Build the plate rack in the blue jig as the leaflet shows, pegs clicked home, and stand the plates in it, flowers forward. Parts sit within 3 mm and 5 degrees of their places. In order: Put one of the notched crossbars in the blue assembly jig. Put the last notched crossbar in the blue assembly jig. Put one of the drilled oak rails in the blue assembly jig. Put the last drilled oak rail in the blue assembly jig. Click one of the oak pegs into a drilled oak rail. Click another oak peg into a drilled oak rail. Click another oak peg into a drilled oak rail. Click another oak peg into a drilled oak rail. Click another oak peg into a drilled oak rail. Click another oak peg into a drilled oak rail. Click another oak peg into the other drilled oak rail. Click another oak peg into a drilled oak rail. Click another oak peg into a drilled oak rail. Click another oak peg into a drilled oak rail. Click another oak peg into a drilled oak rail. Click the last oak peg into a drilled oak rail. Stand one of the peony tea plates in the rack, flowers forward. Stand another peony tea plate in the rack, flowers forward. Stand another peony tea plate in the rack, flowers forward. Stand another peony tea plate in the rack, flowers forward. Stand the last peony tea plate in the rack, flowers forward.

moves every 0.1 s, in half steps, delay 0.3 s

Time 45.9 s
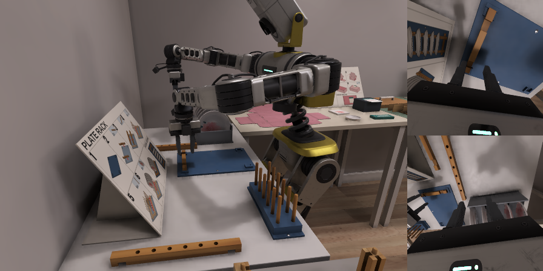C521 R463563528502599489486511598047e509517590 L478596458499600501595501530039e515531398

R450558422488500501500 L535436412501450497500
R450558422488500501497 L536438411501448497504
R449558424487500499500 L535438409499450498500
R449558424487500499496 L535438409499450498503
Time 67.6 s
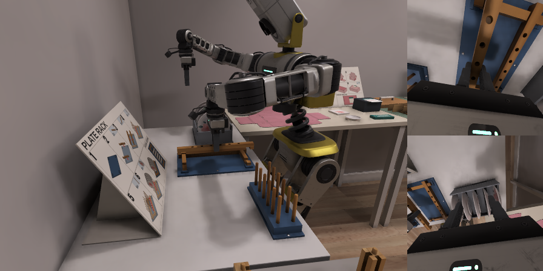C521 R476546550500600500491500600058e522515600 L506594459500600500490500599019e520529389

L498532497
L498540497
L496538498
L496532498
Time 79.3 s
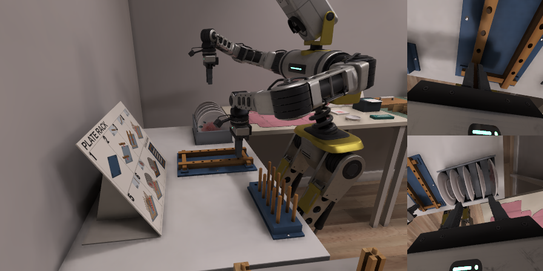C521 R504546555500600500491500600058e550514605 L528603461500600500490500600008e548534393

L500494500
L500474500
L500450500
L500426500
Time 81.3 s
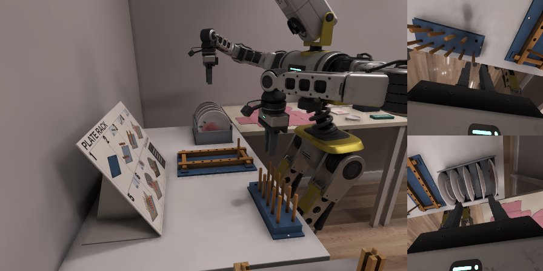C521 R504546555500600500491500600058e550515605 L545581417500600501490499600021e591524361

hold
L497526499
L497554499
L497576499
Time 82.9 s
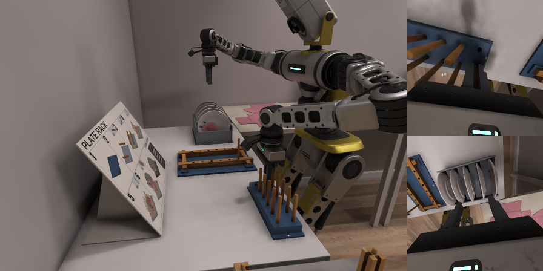C521 R504546555500600500491500600058e550514605 L545606417500600499490501600008e589532363

L496454505
L483452528
L463462556
L448480573e408496535
L444494581
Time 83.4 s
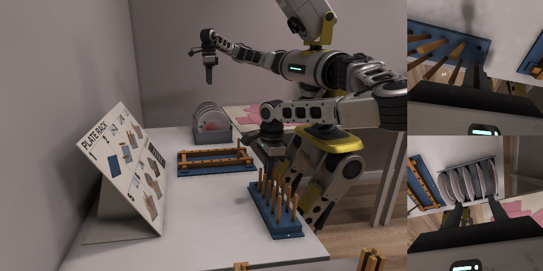C521 R504546555500600500491500600058e550514605 L545602417500600500490500600008e589530362

L444500586
L443500587
L443500584
L447498579
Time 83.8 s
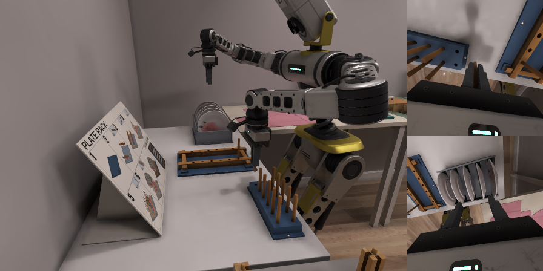C521 R504546555500600500491500600058e550515605 L535595431500600499490501600008e571530370

L459498561
L473500539
L486500519
hold
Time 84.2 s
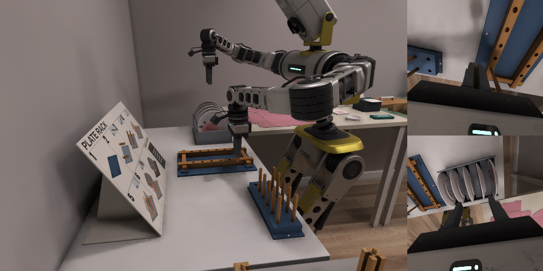C521 R504546555500600500491500600058e550515605 L523595449501600499490501600008e554532385

hold
hold
L497502517
L493506533e482498524
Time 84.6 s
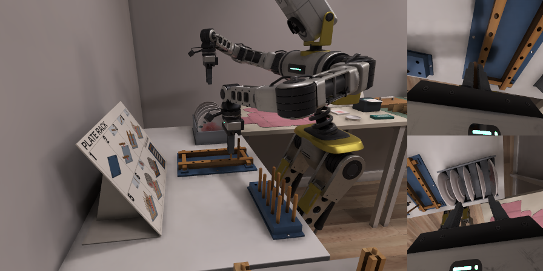C521 R504546555500600500491500600058e550515605 L520595455500600499490501600008e550532390

L495516528
L497524514
L499530503
L500532500
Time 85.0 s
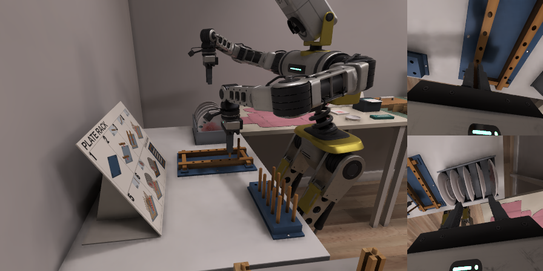C521 R504546555500600500491500600058e550515605 L519596459500600499490501600008e548532393

L500532500
L500530500
L500528500
hold
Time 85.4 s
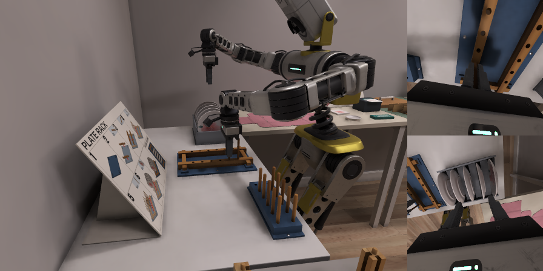C521 R504546555500600500491500600058e550515605 L519602460500600500490500600008e547535395

hold
L500510500
L500504500502500499513
L500502500
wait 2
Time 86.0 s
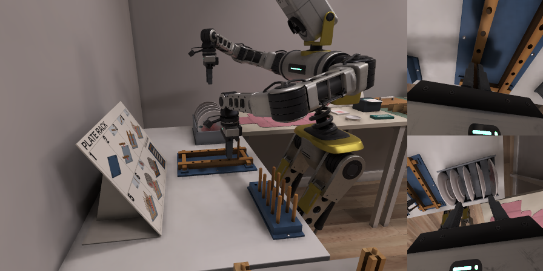C521 R504546555500600500491500600058e550515605 L519603460500600499490501600008e547536395

L500494500
L500470500
L500440500
L500412500
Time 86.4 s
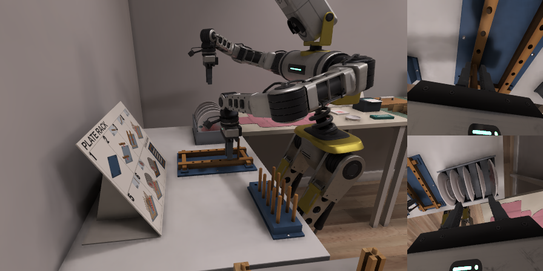C521 R504546555500600500491500600058e550515605 L519603460500600500490500600021e547536395

L501398494
L508410473
L519436446
L527466419
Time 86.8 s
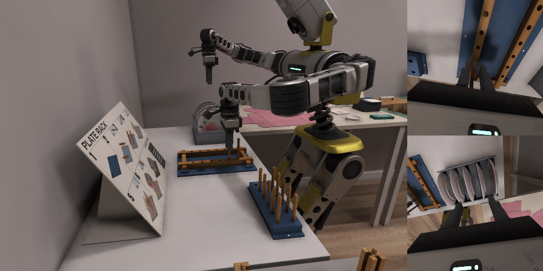C521 R504546555500600500491500600058e550515605 L519592460500600500490500600021e547531394

L533488398
L535500390e586496420
L537502391e592498429
L536502392e597500437
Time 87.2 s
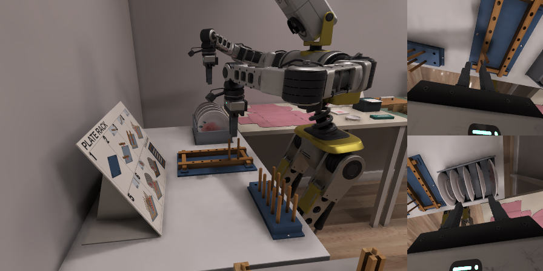C521 R504546555500600500491500600058e550515605 L522577449500600500490500600021e554524384

L536502392e601498446
L534508396
L530516408
L520532443
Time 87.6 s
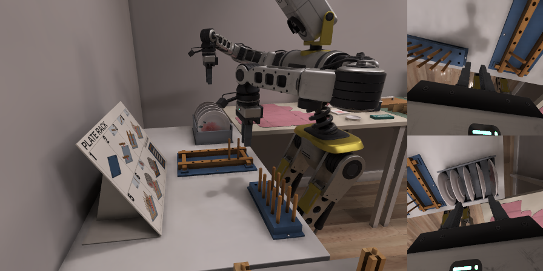C521 R504546555500600500491500600058e550514605 L530577426500600500490500600021e574523368

L507540478
L501528497
L498510501
hold
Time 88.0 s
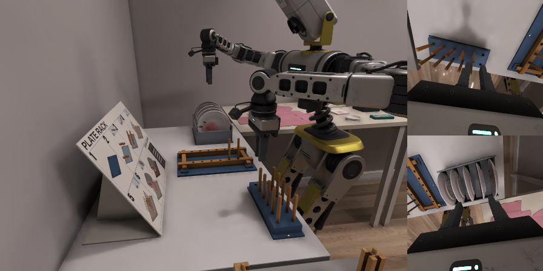C521 R504546555500600500491500600058e550515605 L536580407500600500490500600021e592525361

hold
L500526500
L500554500
L502576499
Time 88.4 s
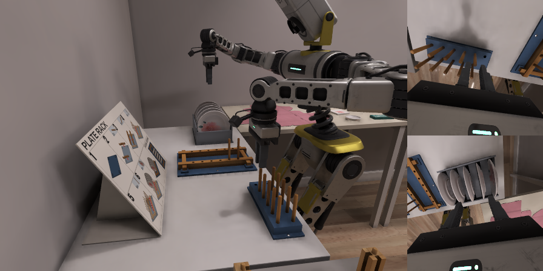C521 R504546555500600500491500600058e550514605 L536584407500600500490500600021e592526361

L500584500
L501572502
L501550502
L500526500
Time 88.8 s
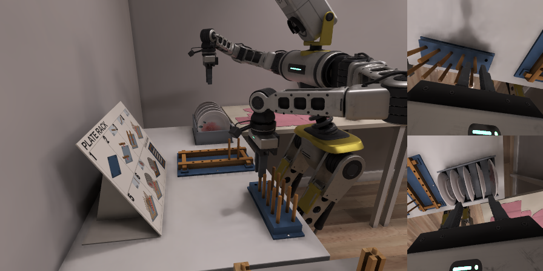C521 R504546555500600500491500600058e550514605 L536594407500600500490500600021e591529362

hold
hold
L500498500501500502479
hold
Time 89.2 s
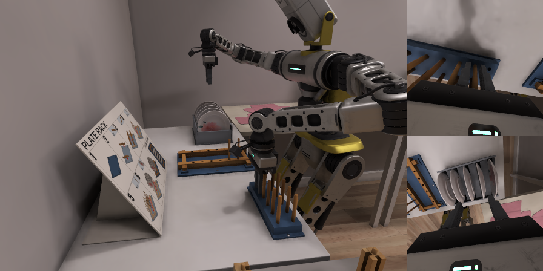C521 R504546555500600500491500600058e550514605 L536606407501600500490500600021e590533362

L500500500500500500500
L500500500
L500496500
L500470500
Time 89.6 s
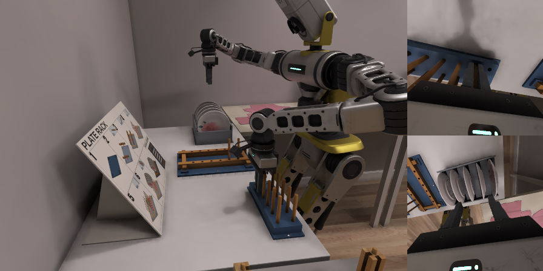C521 R504546555500600500491500600058e550514605 L536606407500600500490500600008e590533362

L497446507
L480450538e462486511
L458468574e420492527
L447486593
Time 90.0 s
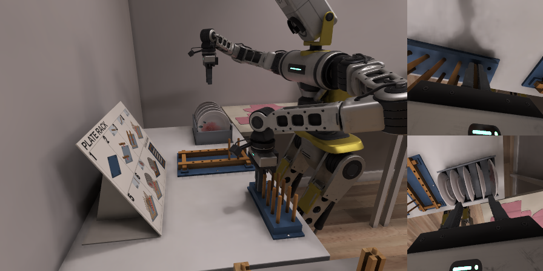C521 R504546555500600500491500600058e550515605 L536605407500600500490500600008e590532362

L446496599
L447498601
L445498602
L445500602
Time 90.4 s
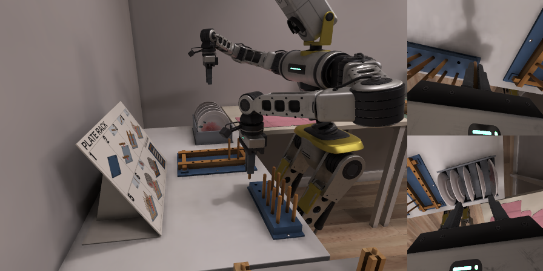C521 R504546555500600500491500600058e550515605 L529595420500600500490500600008e577530367

L448500595
L460500573
L471500551
L486500526
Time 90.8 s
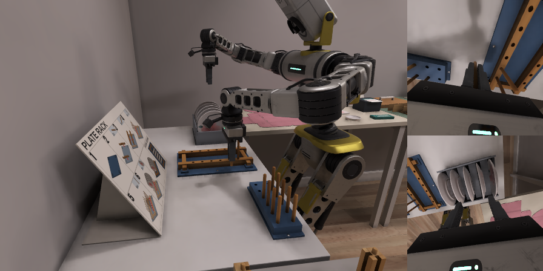C521 R504546555500600500491500600058e550514605 L517595442501600500490500600008e556533382

hold
hold
hold
L497502517
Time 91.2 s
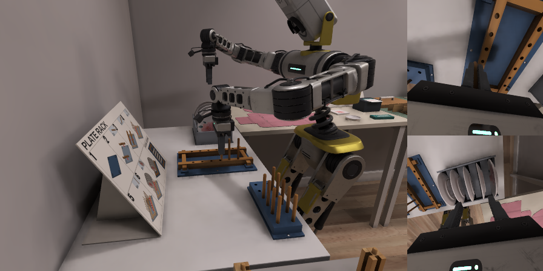C521 R504546555500600500491500600058e550514605 L511595454500600500490500600008e548534392

L495506532
L496514529e485500524
L499524513
L499528503
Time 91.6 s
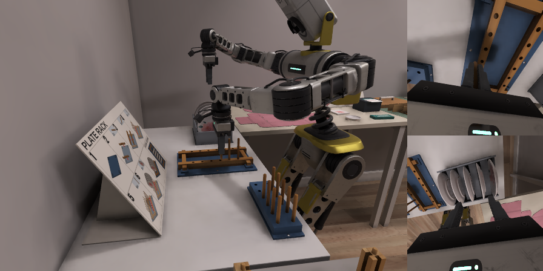C521 R504546555500600500491500600058e550514605 L511595455500600500490500599008e548534393

L500532500
L500530500
L500530500
L500528500
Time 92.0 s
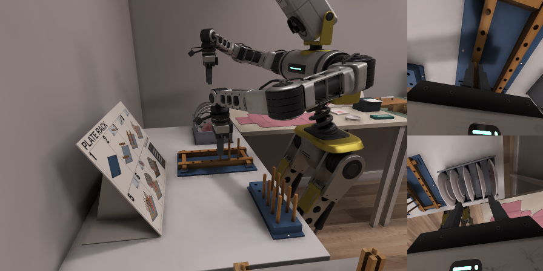C521 R504546555500600500491500600058e550514605 L510600459500600500490500600008e546535397

hold
hold
L500510500
L500504500500500500513
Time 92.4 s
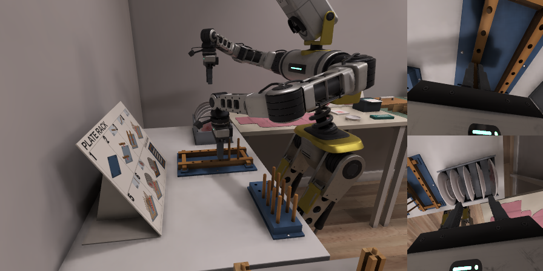C521 R504546555500600500491500600058e550514605 L510603459500600500490500600008e546537397

L500502500
hold
hold
L500494500
L500474500
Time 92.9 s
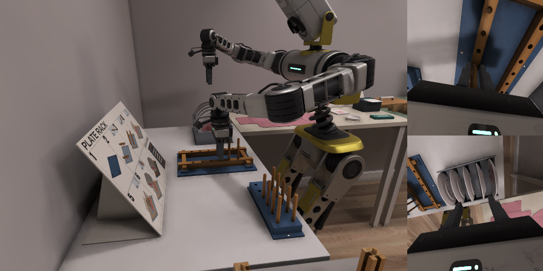C521 R504546555500600500491500600058e550514605 L510603459500600500490500600021e546537397

L499448498
L499420498
L503406498
L515408480
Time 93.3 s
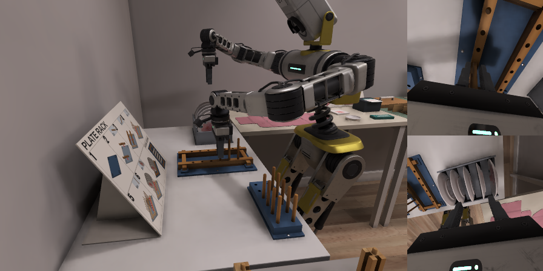C521 R504546555500600500491500600058e550514605 L510601459500600500490500600021e546536397

L530424458
L546456436
L556484422
L560498414
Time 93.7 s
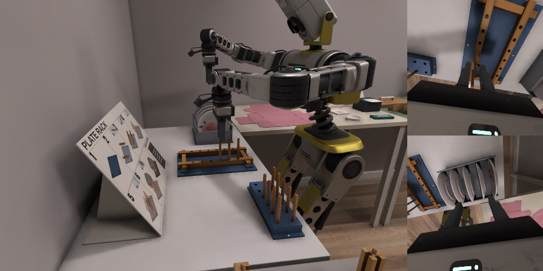C521 R504546555500600500491500600058e550514605 L512581456499600500490500600021e546527394

L560502414
L561502416
L563502414
L563500414
